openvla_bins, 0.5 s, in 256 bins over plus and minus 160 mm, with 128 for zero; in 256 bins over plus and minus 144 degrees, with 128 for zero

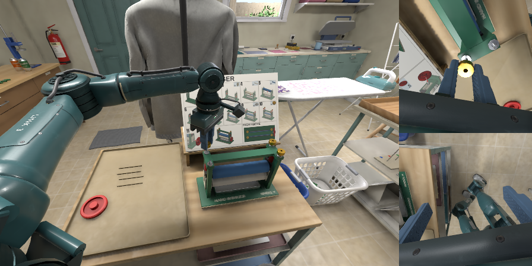R 391 119 199, 0 80 59, 42 54 -73, 110. L 24 32 513, 0 80 59, -56 49 -67, 22. Base. Head 21 36. Camera 561, 0 -80 -59

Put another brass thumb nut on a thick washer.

128 128 128 128 128 128 255 128 134 132 128 128 128 2 128 128 128 128 128
